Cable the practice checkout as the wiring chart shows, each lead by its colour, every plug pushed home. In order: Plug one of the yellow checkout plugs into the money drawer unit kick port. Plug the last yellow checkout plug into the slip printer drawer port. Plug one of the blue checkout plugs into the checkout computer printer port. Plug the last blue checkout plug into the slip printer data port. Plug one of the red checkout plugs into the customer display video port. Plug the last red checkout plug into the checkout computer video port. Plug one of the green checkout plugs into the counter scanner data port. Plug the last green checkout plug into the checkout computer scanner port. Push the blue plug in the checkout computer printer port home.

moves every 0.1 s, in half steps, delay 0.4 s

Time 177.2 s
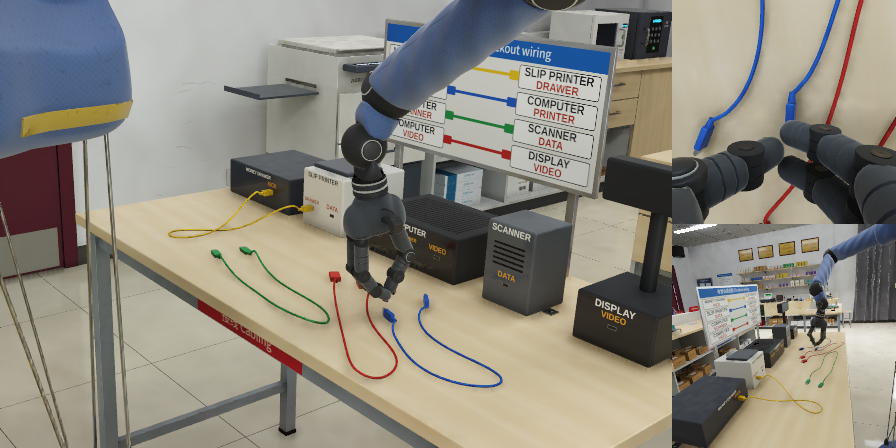C519 R525647599520597509411522460000t500488675i515506678m485506678e562503517

R498506502t500511494i500490496m500490496
R498504500t500505497i500495498m500495498
R498506500t500500499i500499500m500499500
R498506500t500494502i500504501m500504501
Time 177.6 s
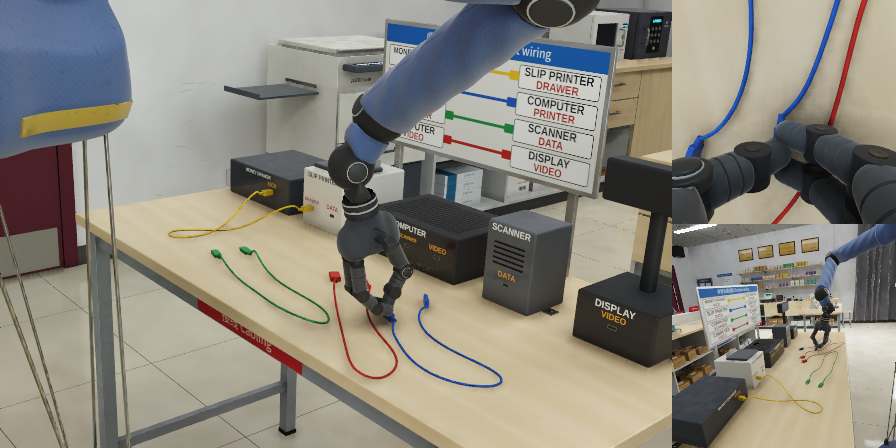C519 R525653596527596512413529460000t500494673i515502676m485502675e561508514

Rt500504498i500496498m500496498
Rt500515492i500487493m500487493
Rt500521488i500482490m500482490
hold
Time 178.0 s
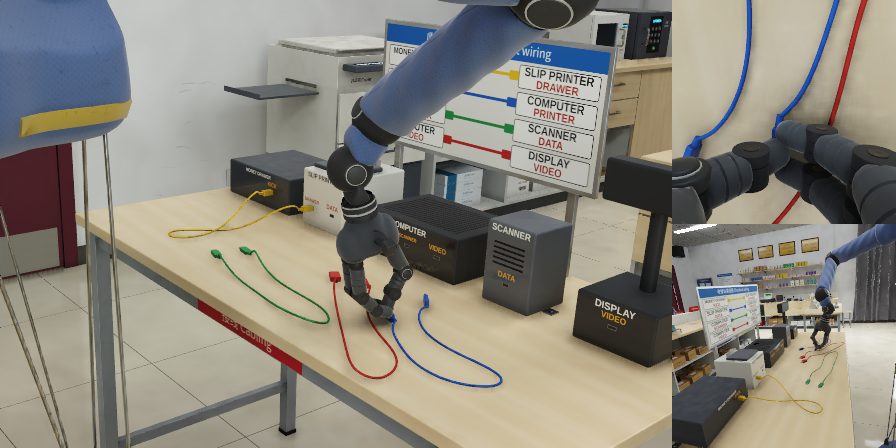C519 R524653596527595512413530460000t500493672i515503676m485503676e560509513

R502504500m500485492
R508504503i500482491m500482491
R512504505t500520489i500481491m500481491
R514506505500500502500
R514508505497500506500t500517492i500484493m500484493
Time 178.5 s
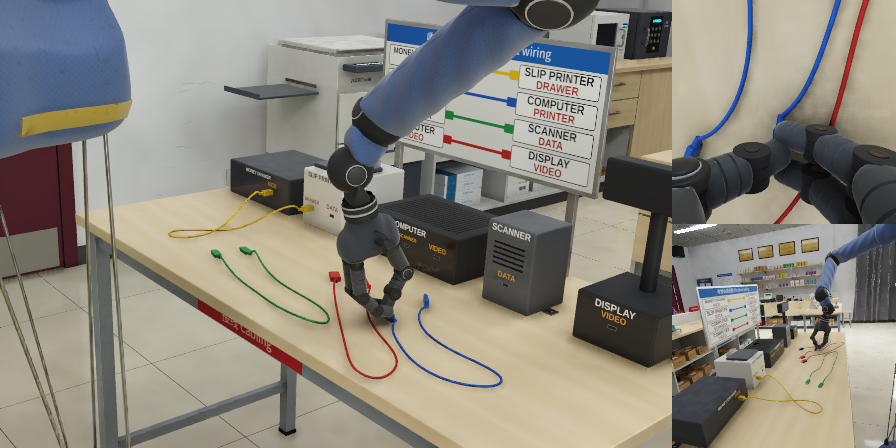C519 R525653596527595512413530461000t500495671i515502675m485502675e560509513

R512510505495500512500t500515493i500487494m500487494
R508508503492500517500t500514494i500489495m500489495
R508500505492500519500i500490494m500490494
R508502505490500521500t500516493i500489494m500489494e503486508
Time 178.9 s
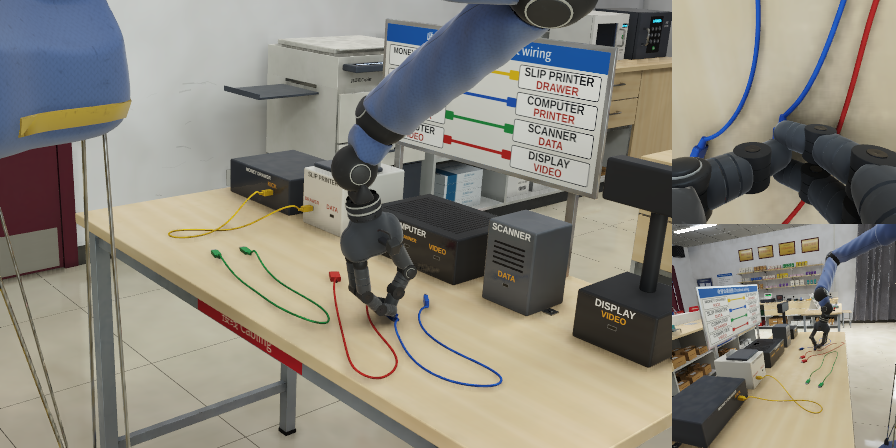C519 R527653597527596512413529461000t500494672i515501675m485501675e560509513

R508506505488500523500m500488493
R506506505488500525500t500516492i500487493
R506508503490500523500t500517491m500487493
R504508500495500514500t500517491i500486493m500486493
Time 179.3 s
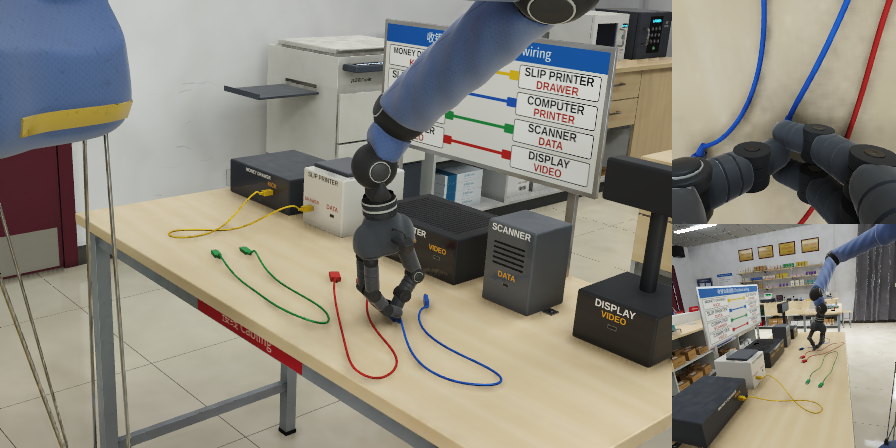C519 R529654598516598508410518459000t500494673i515501676m485501676e561507513

R500508500t500512494i500490495m500490495
Rt500506497i500494498m500494498
Rt500500499i500499500m500499500
R498506500t500494502i500504502m500504502
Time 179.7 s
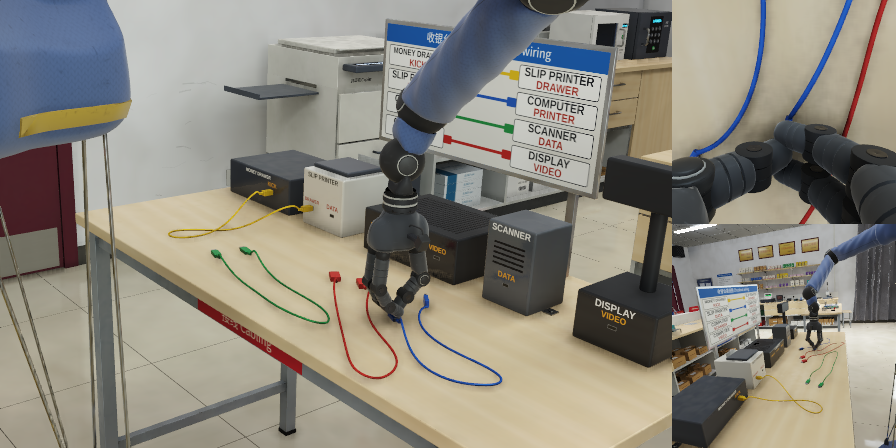C519 R530654598500600500409500459000t500495673i515502675m485502676e561505516

R498498500t500494502
R496486502i500504502m500504502
R489470511
R484456521500500498500
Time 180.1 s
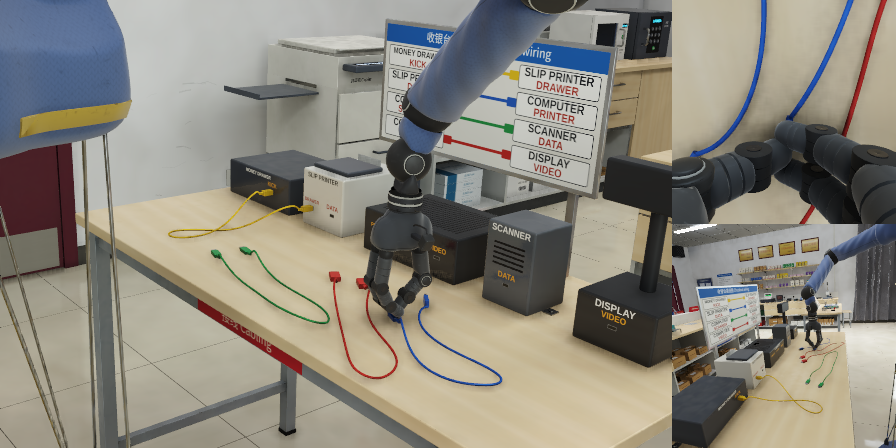C519 R530654598498600499409498459000t500494673i515502676m485502676e561504516

R483456530500500496500t500510496i500492496m500492496
R483466532t500521489i500483491m500483491e503488526
R488482521500500498500t500526485i500479488m500479488e502492520
Rt500519490i500485492m500485492e501494506
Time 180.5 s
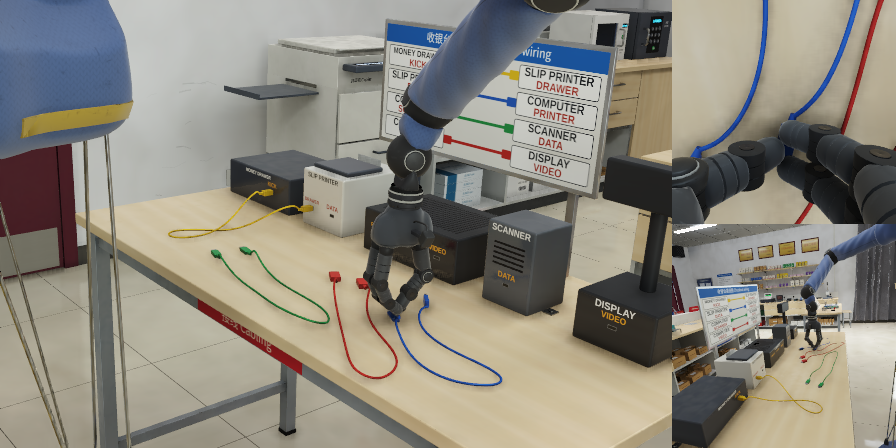C519 R530651599498600500409498459000t500489675i515506678m485506678e561503516

Rt500512494i500490495m500490495
Rt500506497i500495498m500495498
Rt500502498i500498499m500498499
Rt500494502i500510504m500510504
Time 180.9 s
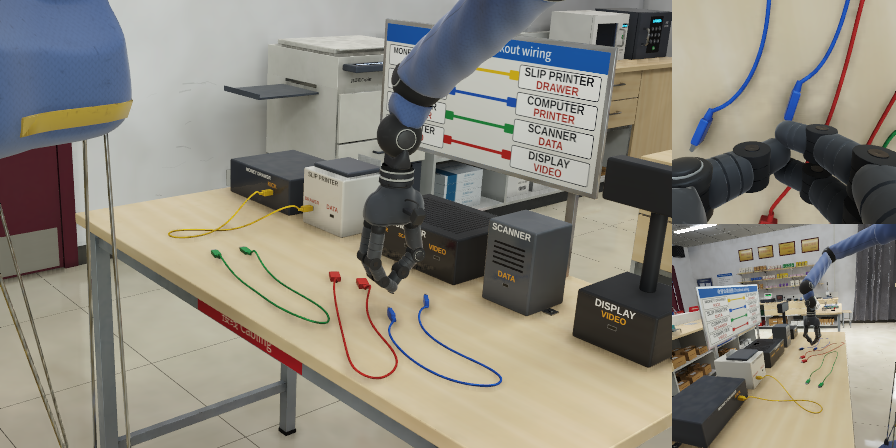C519 R527645605500600500409500459000t500494673i515502675m485502676e562501520

Rt500466512i500527509m500532510
Rt500432510i500570508m500559510
Rt500429503i500576501m500579499
Rt500448493i500551497m500560493
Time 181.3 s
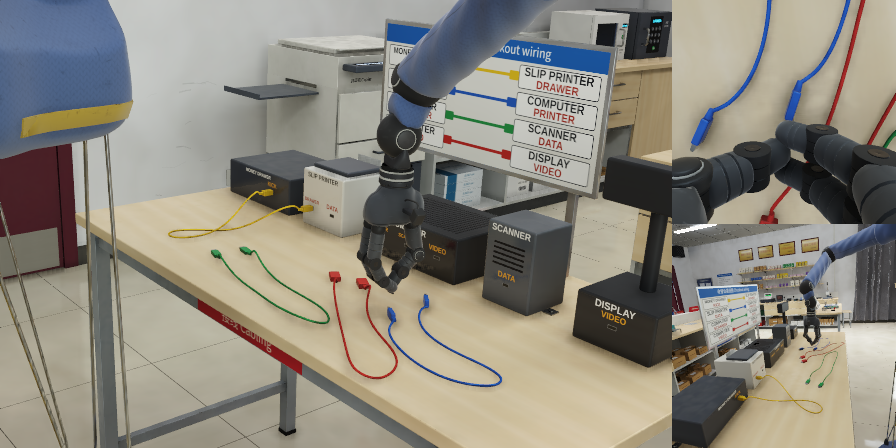C519 R527645605500600500409500459000t500493673i515503676m485503676e562500521

Rt500472491i500524494
Ri500514495m500512495
Ri500510496
R500498504500502500500t500502499i500503497m500497499
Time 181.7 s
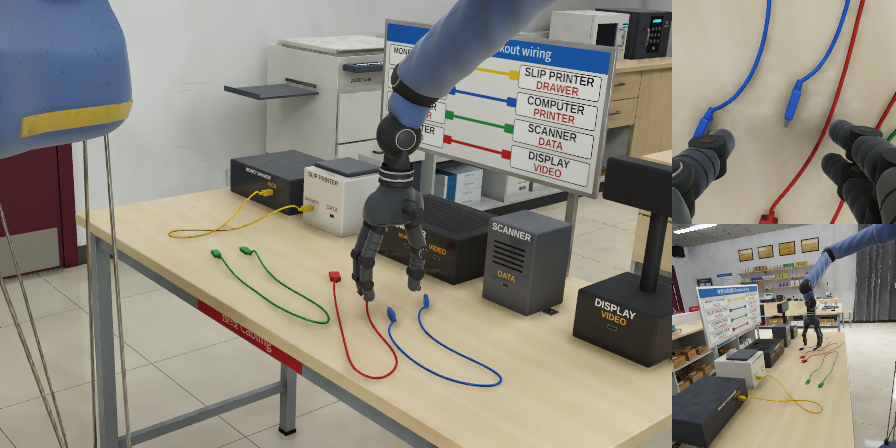C519 R527645605500600500409500459102t500435685i515561687m485557687e562500521

R515500515500512500500t500512500i500490498m500488499
R532502527500522500500t500513500i500489499
R541502536500528500500t500512500i500491499m500490499
R542504538500530500500t500508499i500490499m500489499
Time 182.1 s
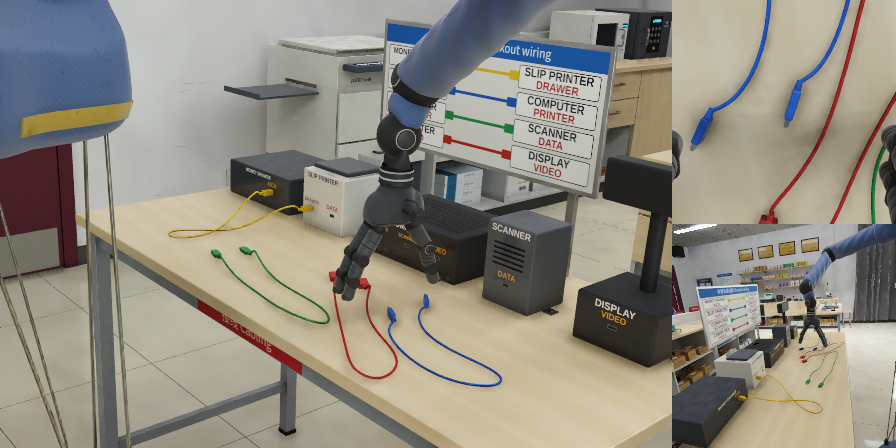C519 R527645605500600500409500459153t500408677i515589680m485591679e562500521

R544504539500530500500t500506500i500489500m500488500
R543502536500530498500t500505500i500489500m500488500
R541502534500528498500t500506500i500488500m500488500e499504526
R533502529500524498500t500507500i500489500m500488500
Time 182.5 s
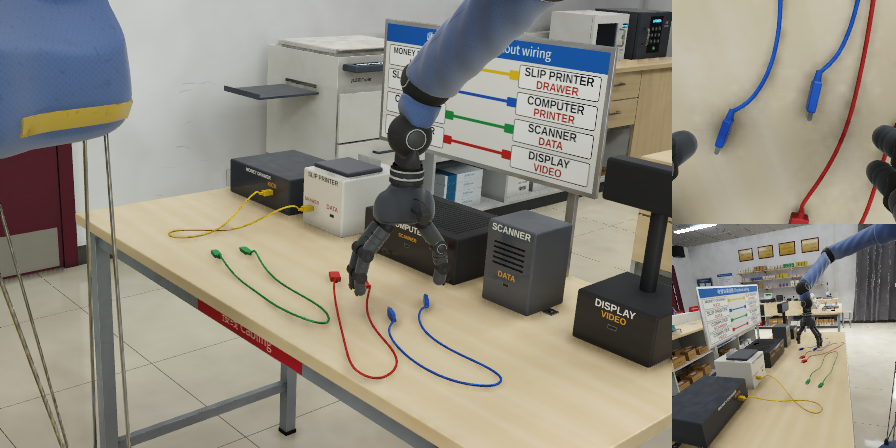C519 R533646610499600500404500472135t500421677i515578679m485578678e562501523

R520500518500516498500t500508500i500489500m500488500
R503498506t500508500i500488500m500488500
Rt500509500i500488500m500488497
Rt500509500i500488495m500488492
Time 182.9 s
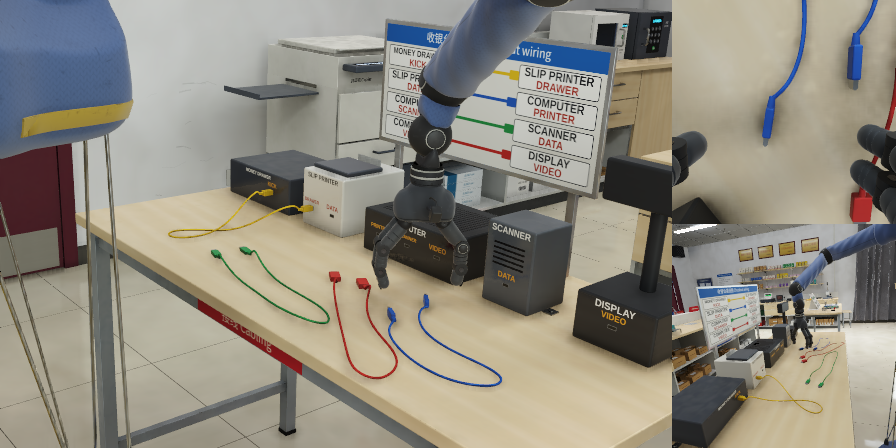C519 R543647618499600500400499493114t500429677i515565678m485564678e562503529

R498498500500500500500t500509500i500488489m500487486
Rt500509500i500487483m500488485
Rt500509498i500489487m500489490
Rt500512491i500490492m500490495
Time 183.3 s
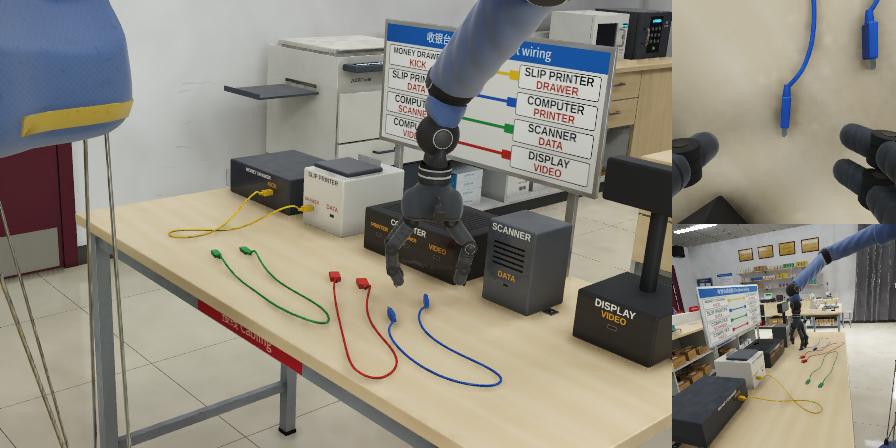C519 R546647620500600500400500500090t500438677i515551678m485549677e562503530

Rt500512486i500490497m500491498
Rt500512484i500489499m500489499
Rt500511490i500493500m500495500
Rt500509495i500495500m500495500
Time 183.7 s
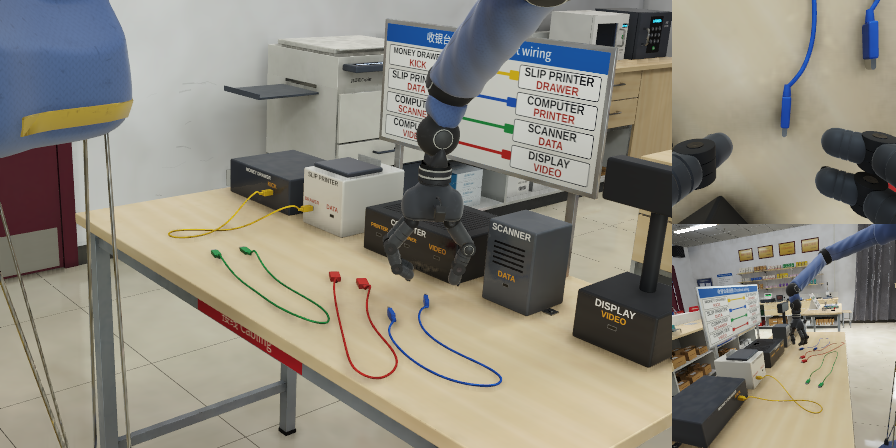C519 R546648620500600500400500500062t500449676i515534663m485533661e562503530

Rt500507499i500496500m500497500
Rt500505500
Rt500506500
Rt500506500
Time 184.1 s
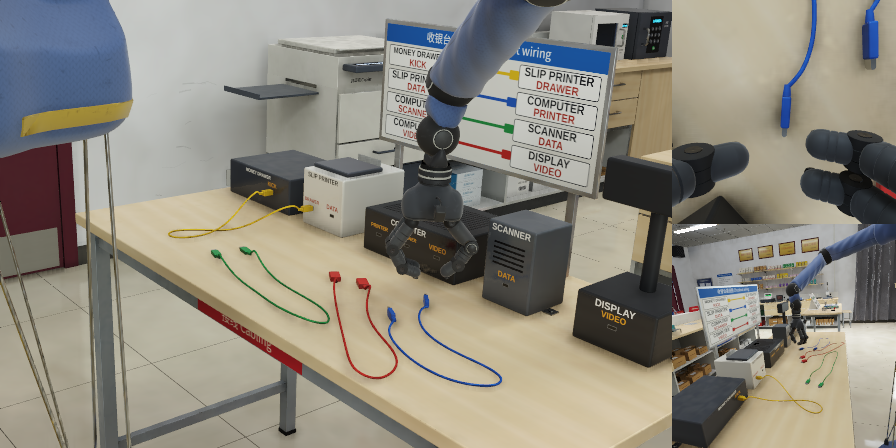C519 R546648620500600500400500500035t500465660i515523660m485522660e562503530

Rt500506500
Rt500501500i500499500
Rt500501500i500499500
Rt500502498i500498499m500498499
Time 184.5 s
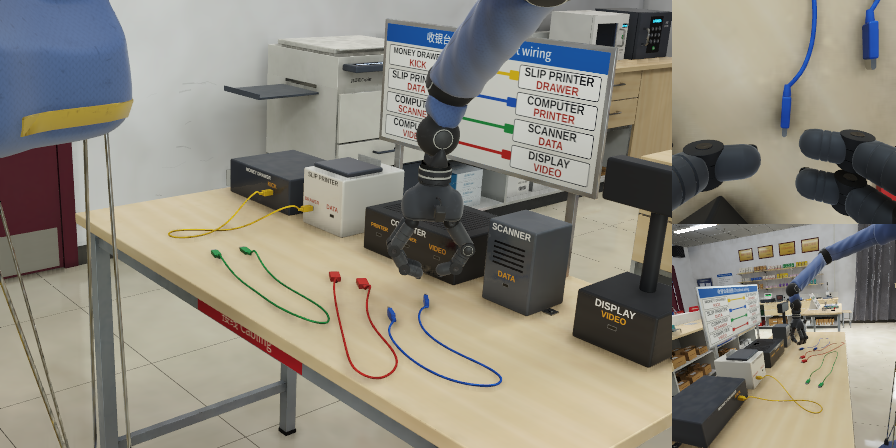C519 R546648620500600500400500500024t500473659i515519660m485519660e562503530

Rt500502500i500501500m500500501
Rt500502500i500501500
Rm500501501
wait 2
R479506490m500499499
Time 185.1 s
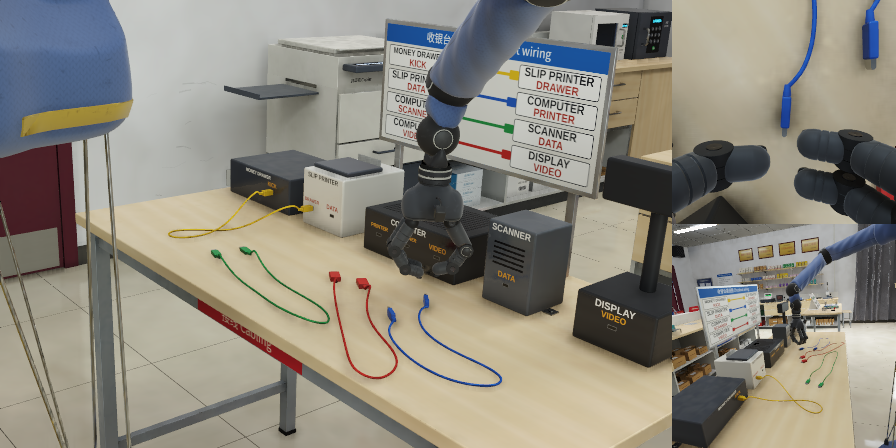C519 R546648620500600500400500500018t500479658i515519660m485519660e562503530

R458516480t500503498i500498499m500497498
R444524474t500502499i500499500m500498499
R444526474t500504498i500497499m500497499
R450528477t500506497i500495498m500495498
R464526482t500506497i500495498m500495498e498516498
R477526490t500497502i500501501m500502501
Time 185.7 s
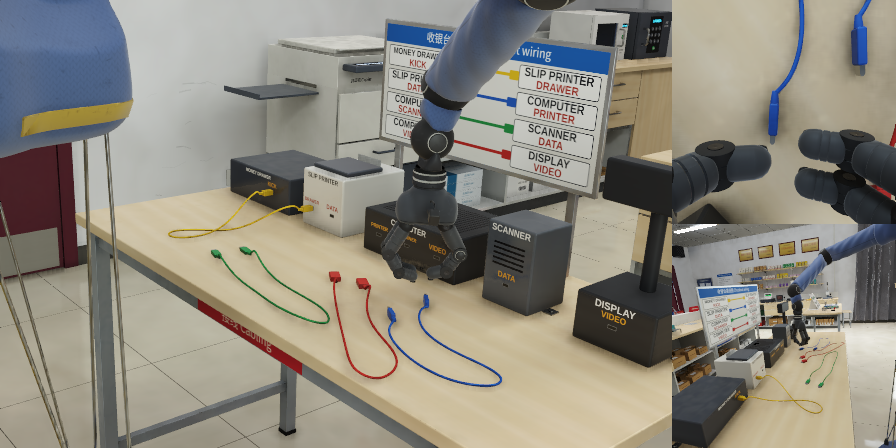C519 R542650618500600500400500500016t500480658i515519660m485518660e562504530

R490522497
R496516498
R498512500m500502501
hold
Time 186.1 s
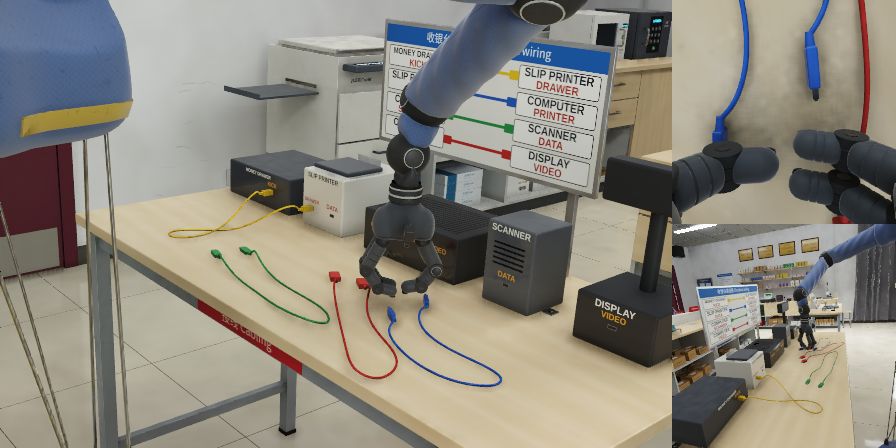C519 R532656614500600500400500500006t500486655i515515658m485514658e561509529

R498500500
hold
hold
R500494500t500500501
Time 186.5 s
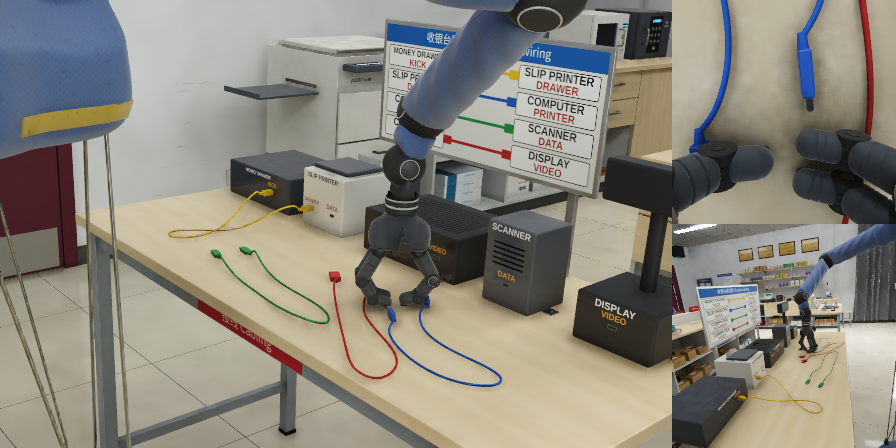C519 R531660613500600500400500500014t500481658i515517660m485517660e561511530

R504490498
R508490499
R510494501
R510496501
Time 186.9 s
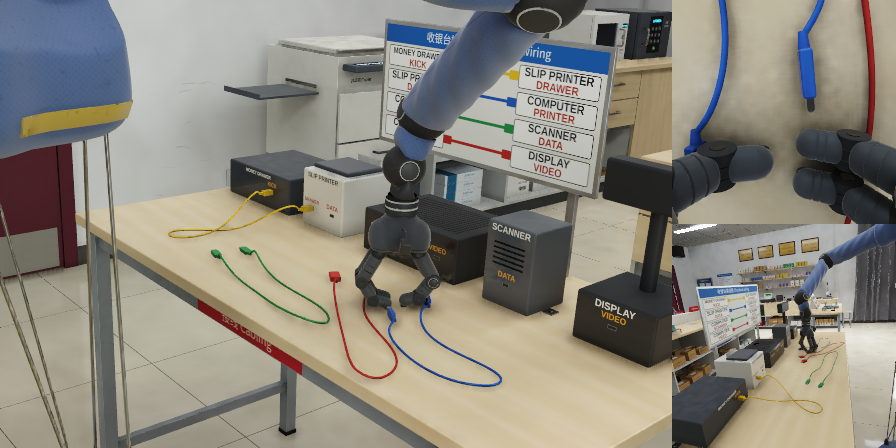C519 R531660613500600500400500500014t500481658i515517660m485517660e561511530

R512496501
R514496499
R514496499
R514494499
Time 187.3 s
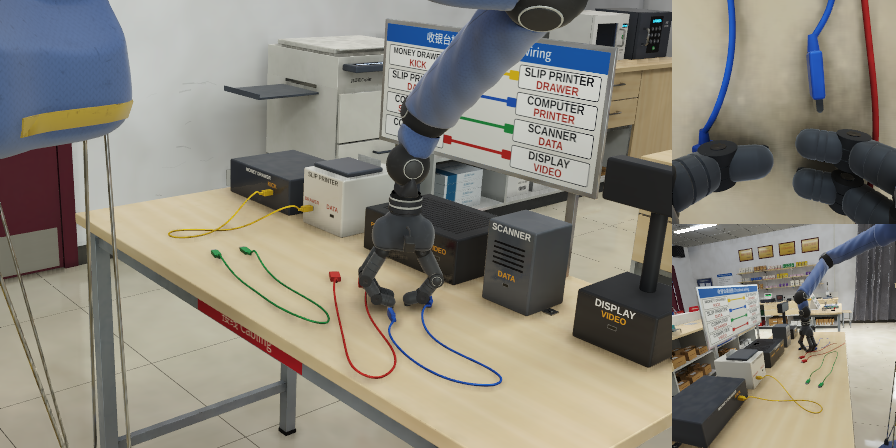C519 R533659613500600500400500500014t500481659i515517660m485517660e561511529

R514494499
R514494499
R514496501
R514496501
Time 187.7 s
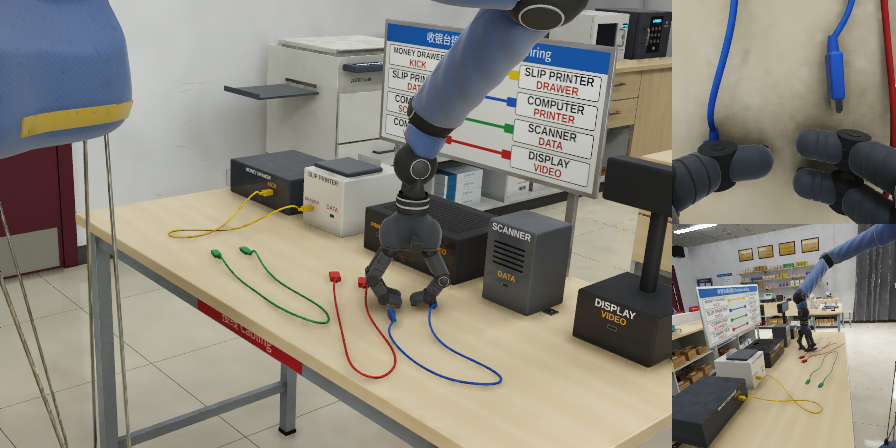C519 R536659613500600500400500500014t500481659i515517660m485517660e561510528

R514496499
R514496499
R514496499
R514498501t500500499
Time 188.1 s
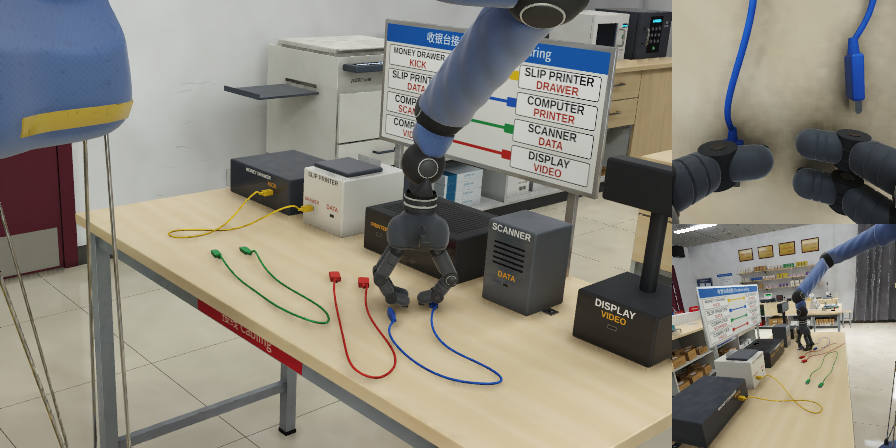C519 R540659613500600500400500500014t500481659i515517660m485517660e561509527

R512500501e500498502
R506500501e500500502
Rt500499501e500502502
hold
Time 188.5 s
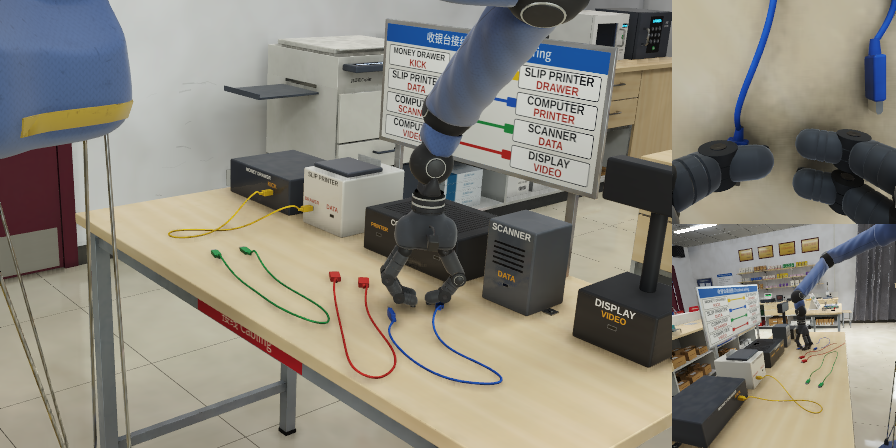C519 R543659613500600500400500500014t500481659i515517660m485517660e561509527

hold
R500496498500506500500t500498501
R504494498500512500500
R510494503500518500500t500498501
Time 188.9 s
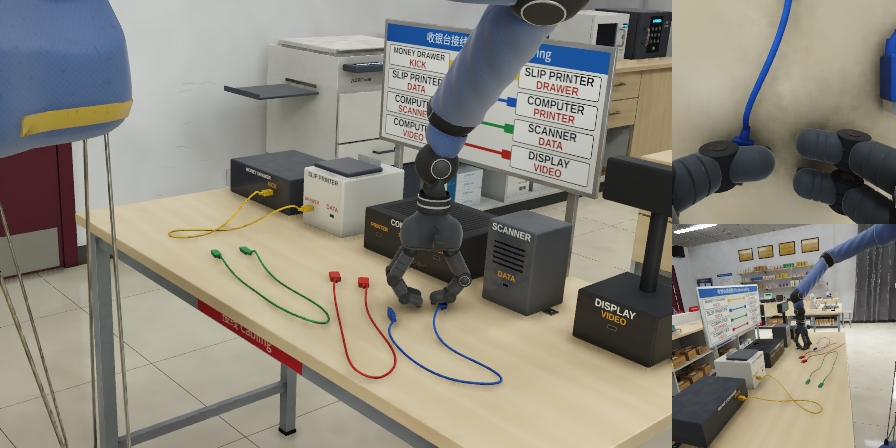C519 R545659613500600500400500500013t500482657i515517660m485517660e561509527

R515494510500520500500t500499501
R517496508500516500500
R516498500500512500500
R513500495
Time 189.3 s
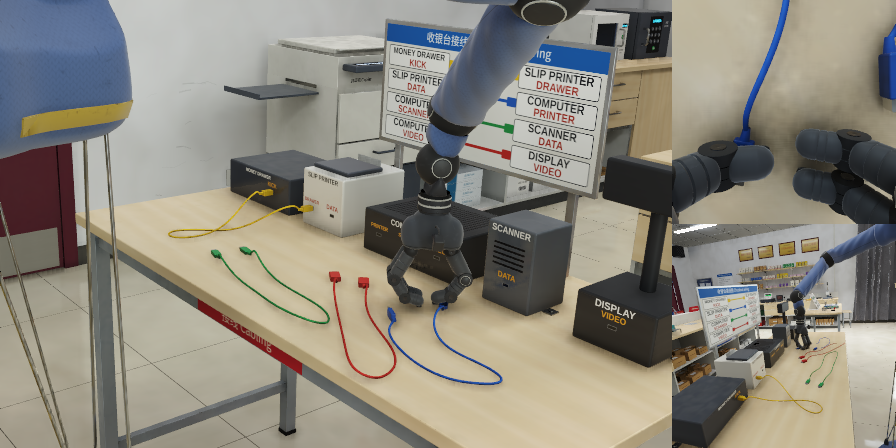C519 R546659613500600500400500505014t500481658i515517660m485517660e561509526

R508502497t500500501
Rt500500501
hold
hold
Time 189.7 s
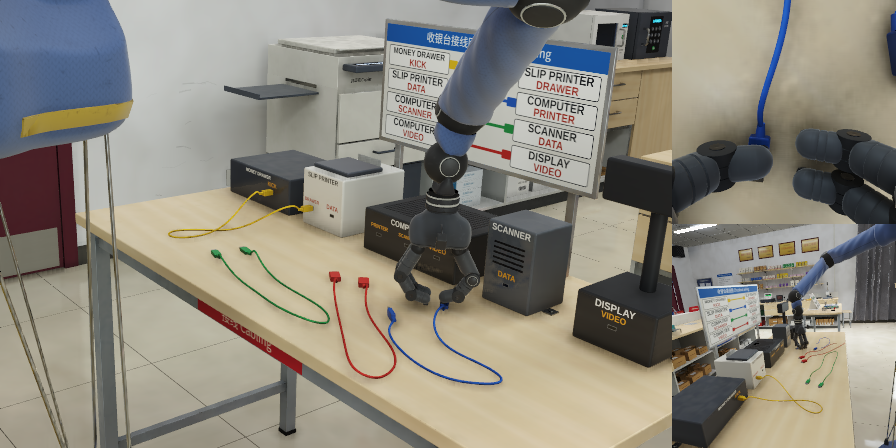C519 R550658614500600500401500517015t500481659i515517660m485517660e561509526

hold
Rt500498502
Rt500497502
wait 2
R502502498500502500500
R506502497500506500500t500497502
R509504495t500496503
R508506497
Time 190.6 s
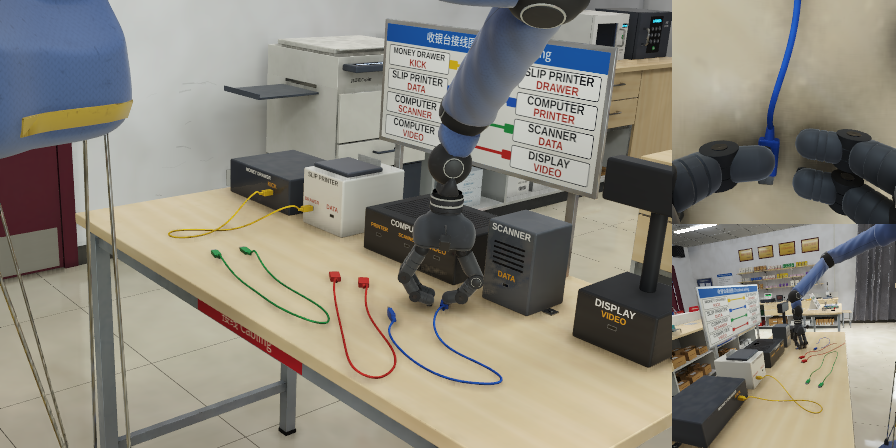C519 R551659614500600500402500517013t500482658i515517660m485517660e561509526

R506510497t500496504
R506512499
R502510498t500494506
Rt500492507
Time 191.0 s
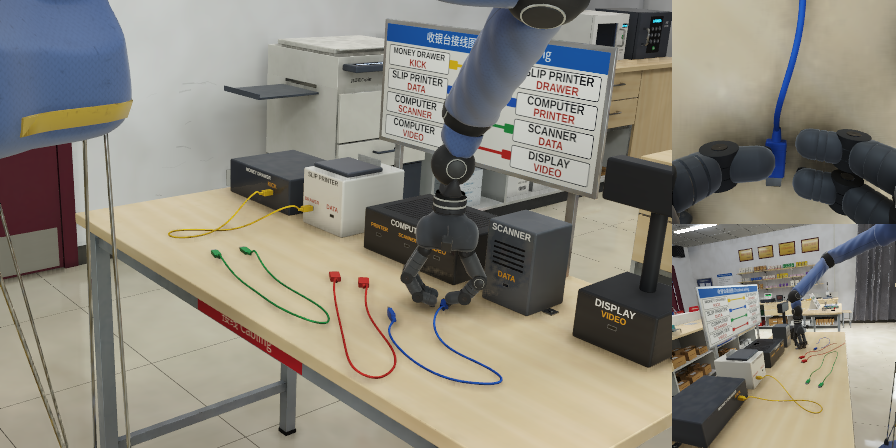C519 R553659613500600500402500520013t500482657i515517660m485517660e561509525

Rt500490508
hold
Rt500488509
R500504498e500502502
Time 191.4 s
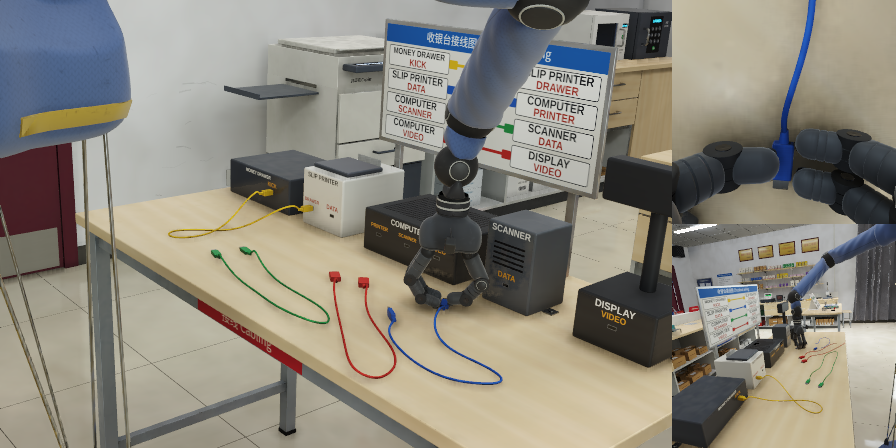C519 R554659613500600500402500520010t500485655i515517660m485517660e561510525

R504502498t500487510e500500502
Rt500487509e500500502
Rt500498501
R496504500t500501500
R496506500
R494506499t500502499
Rt500502500
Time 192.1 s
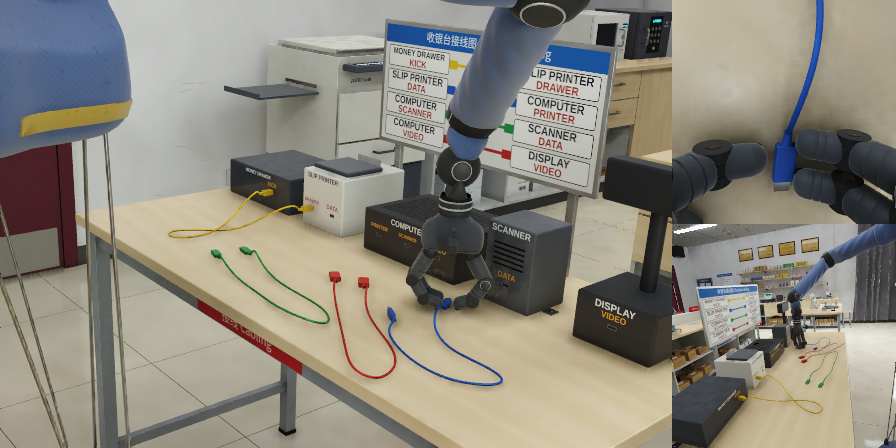C519 R555660613500600500402500520018t500477662i515517660m485517660e561509525

Rt500503500
hold
Rt500504500i500496500m500496500
Rt500505499
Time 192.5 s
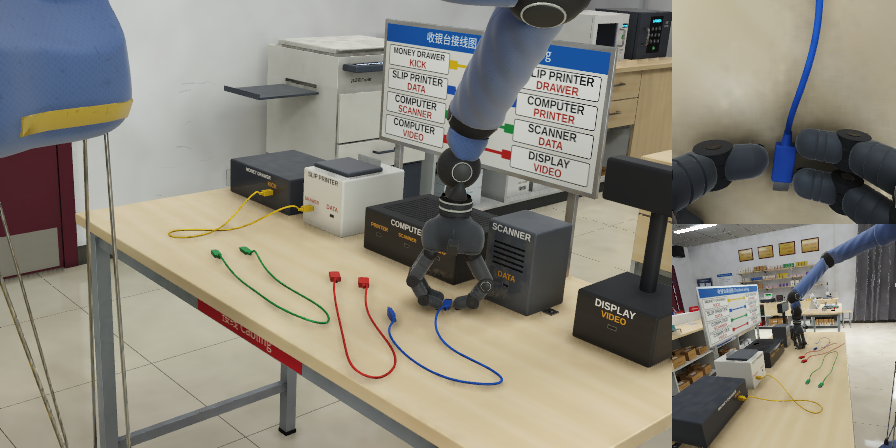C519 R555660613500600500402500520017t500478660i515517660m485517660e561509525

Ri500495500m500495500
Rt500501498i500499499m500499499
Rt500506496i500496497m500496497
Rt500510494i500493496m500493496
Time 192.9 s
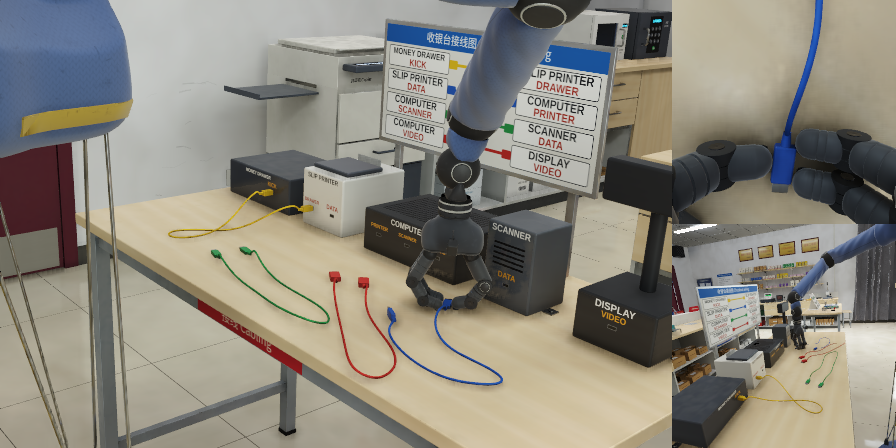C519 R555660613500600500402500520014t500481659i515517660m485517660e561509525

Rt500511494i500492496m500492496
Rt500511495i500491496m500492496
Rt500509496m500491496
Rt500509497
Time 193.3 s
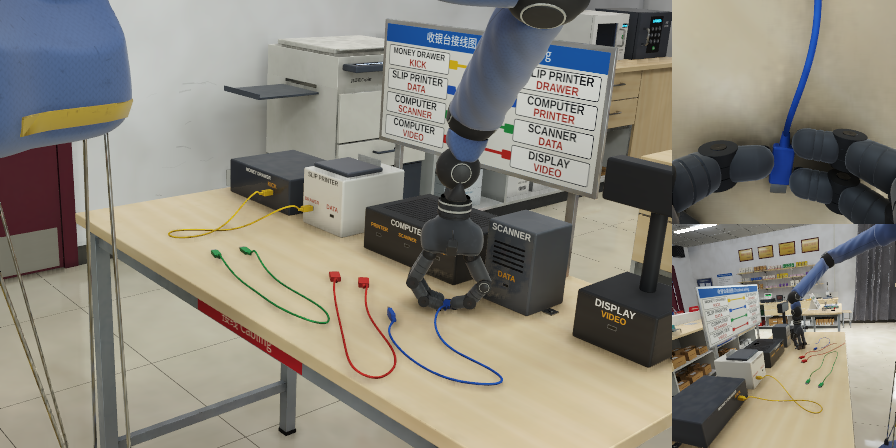C519 R555660613500600500402500520011t500482658i515515659m485515659e561509525

hold
R498498500
R498488500
R496476500
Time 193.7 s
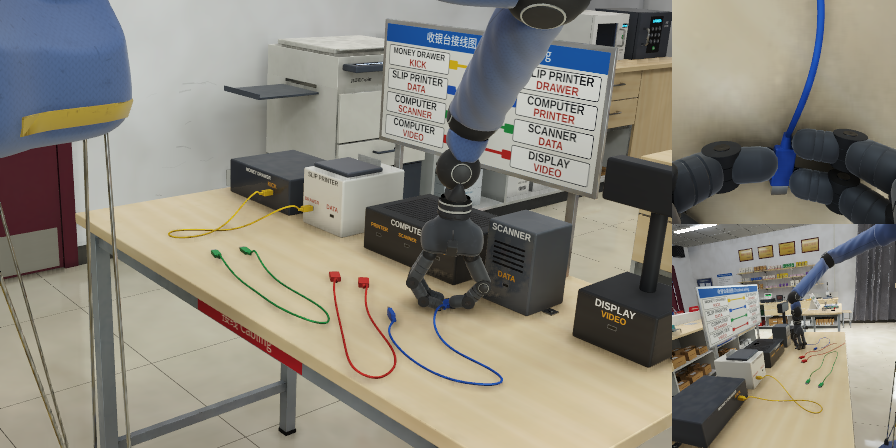C519 R555661613500600500402500520009t500484656i515515659m485515659e561509525

R496464502
R496460502t500509495i500492496m500490496
R498472500
R498488500
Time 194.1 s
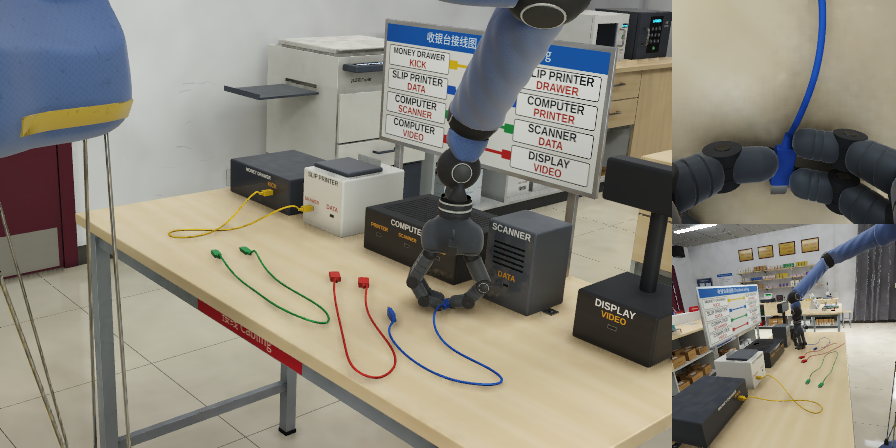C519 R555660613500600500402500520007t500485657i515513659m485514659e561509525

Rt500510495i500491496
hold
R496494502
R489474505t500511494i500491495m500489494
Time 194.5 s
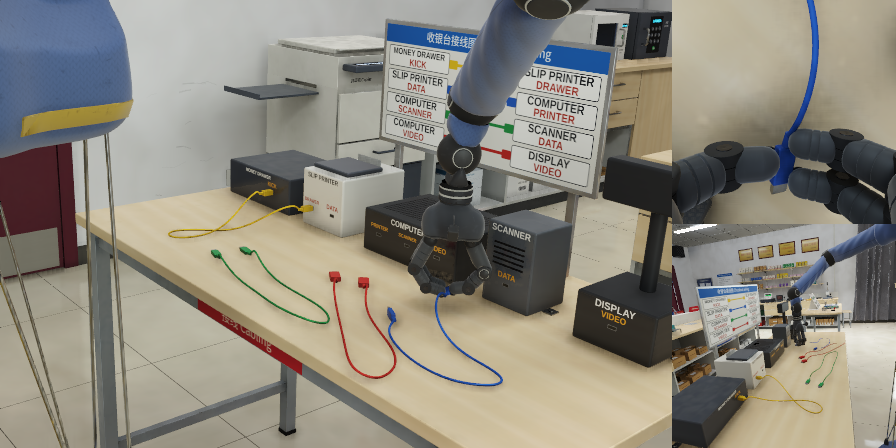C519 R555653613500600500402500520006t500485657i515512659m485514660e562506523

R483452512502502502500
R473432526503510508500e503476492
R462424538505516515500e503476494
R449434553508520519500e502488504
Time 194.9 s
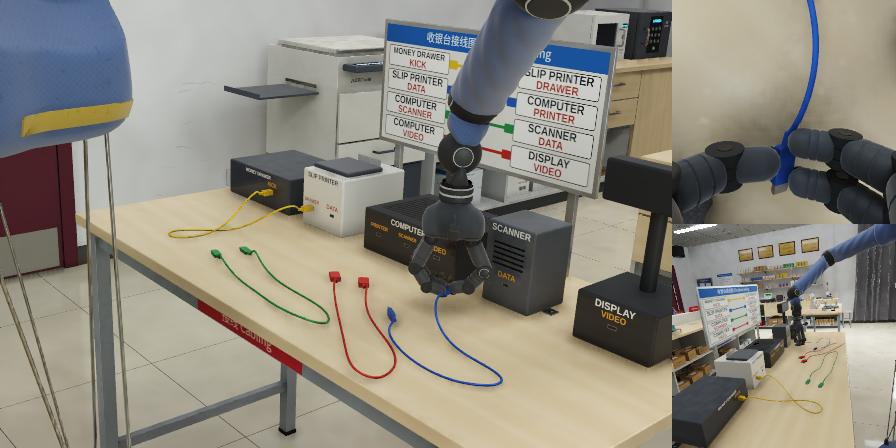C519 R555653613500600500402500520005t500486657i515512660m485514661e562506523

R439452568510522521500e500500516
R432474578510522519500e499516526
R430488582510522519500e499522532
R430498582512522519500
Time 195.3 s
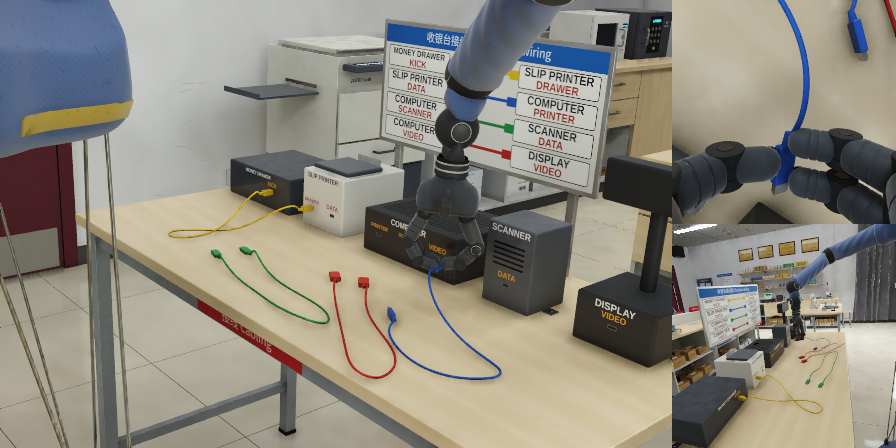C519 R549641618495600503404494526005t500486657i515512660m485514661e562501522

R430500582514520517500
R430502582514522517500
R430504582514522517500e493538525
R436514584517522516500
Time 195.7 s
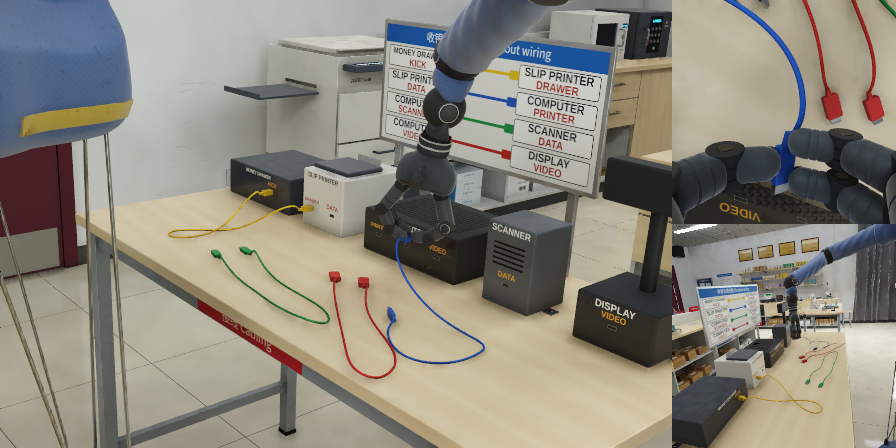C519 R536635634482598512411479540005t500486657i515512660m485514661e562503527

R446526583517522516500
R467542573517520514500
R490554559515518512500
R502552542511512507500
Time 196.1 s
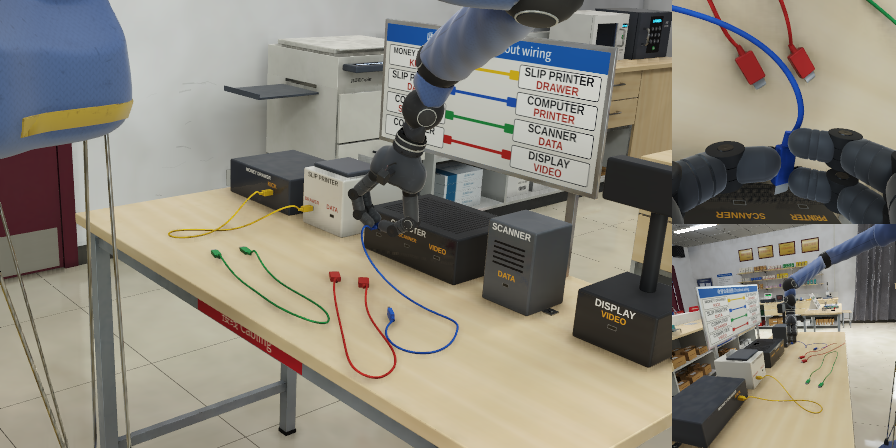C519 R521635652473593524422464551005t500486657i515512660m485514661e561510533

R507540527508506503500e491530513
R505522515
R502506504
hold
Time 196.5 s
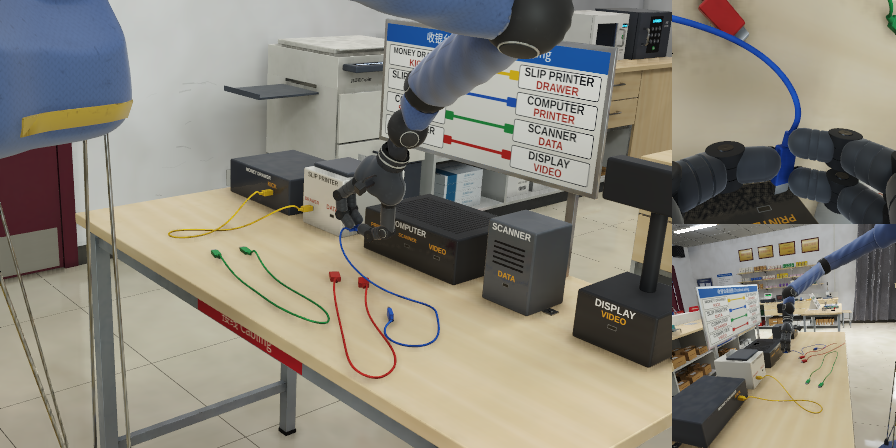C519 R514644668469587537434452557005t500486657i515512660m485514661e558522539

hold
R507500507504504502500
R517502514504506504500
R519502514504504504500
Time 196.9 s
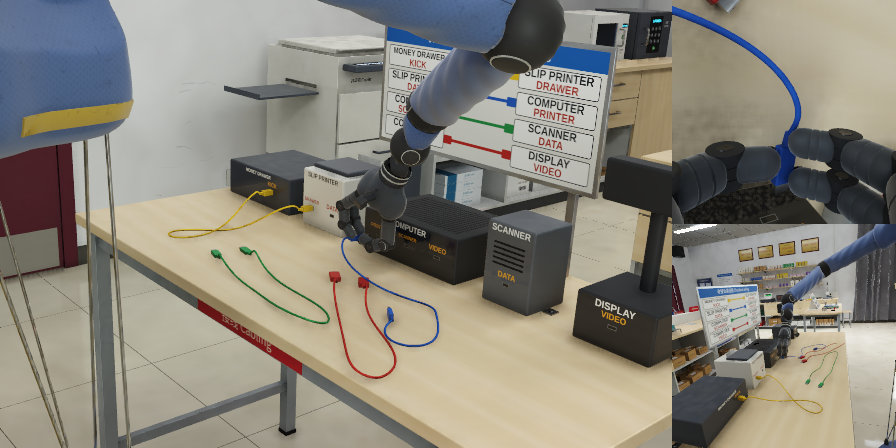C519 R515649672468586540436449557005t500486657i515512660m485514661e557526541

R513498511504504504500
R507498509
R505496507
R503496506
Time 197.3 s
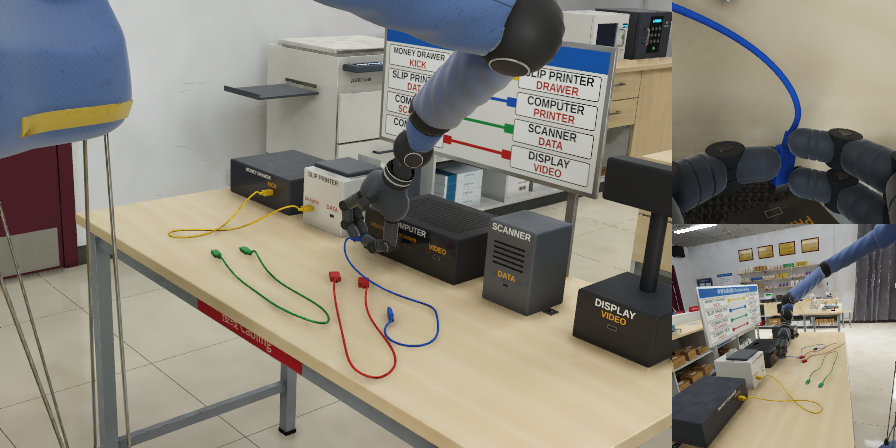C519 R517650673468585543438447558005t500486657i515512660m485514661e557527540

R506496505
R506498505
R504498504
hold
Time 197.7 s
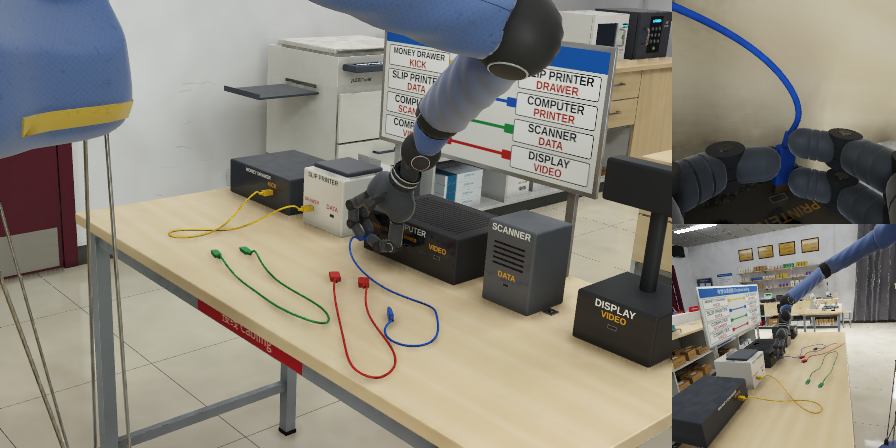C519 R520650675467583544440445558005t500486657i515512660m485514661e557528540

R500496502
hold
hold
R502496504
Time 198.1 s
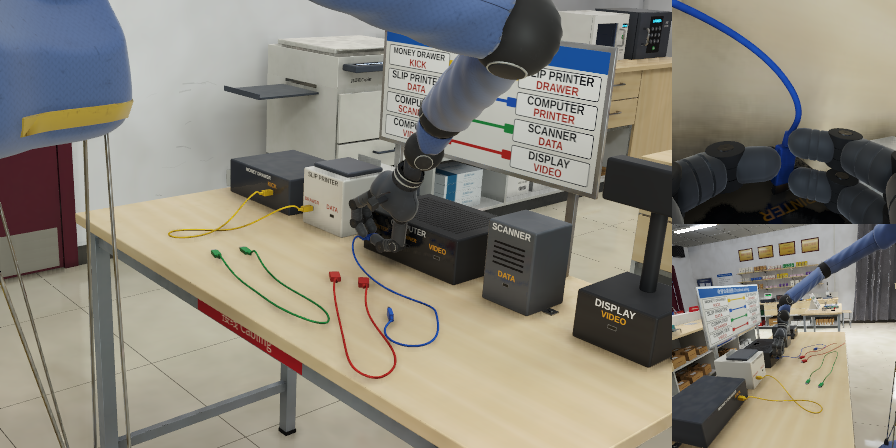C519 R521650676467583544440445558005t500486657i515512660m485514661e556528541

R504496504
R506496505
hold
hold
R502496504502500500500
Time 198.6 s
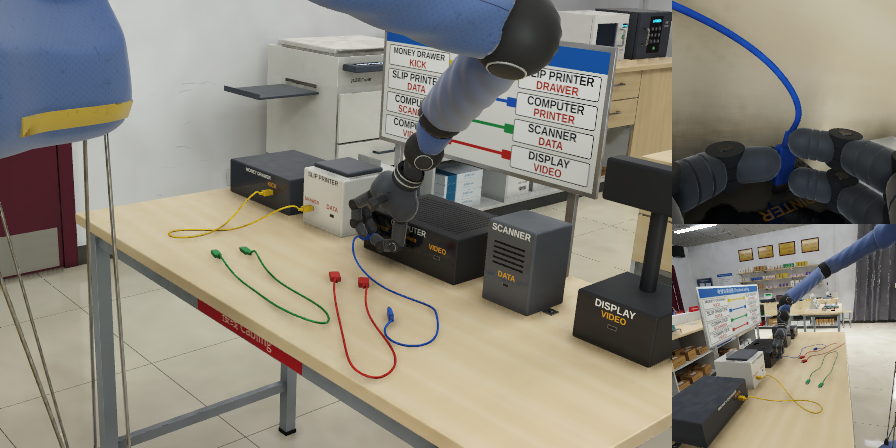C519 R521650676467583544440445558005t500486657i515512660m485514661e556528541

R500498502504500502500
R496498502504500502500
R494498499504500502500
R494498499
